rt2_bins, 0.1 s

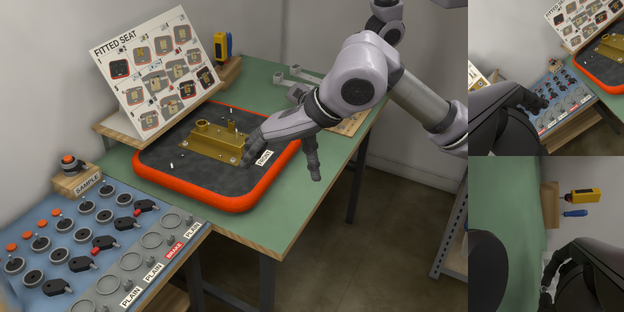R 137 -456 20, -53 -58 -62, 57 -78 25, 0, tips 16 35 108, 22 57 110, 5 44 72, -11 40 64, -27 38 58. L 475 325 399, 6 6 -100, -74 67 0, 96, tips 15 12 123, 26 -105 124, 5 -106 125, -16 -106 122, -40 -102 103. Base. Camera 681 890 893, -16 -77 -62, -97 22 -3

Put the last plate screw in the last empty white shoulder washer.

0 131 132 138 132 124 132 255 128 128 128 128 128 128 128 128 128 128 128 128 128 128 128 128 128 128 128 128 128 0 128 128 128 128 128 128 128 128 128 128 128 128 128 128 128 128 128 128
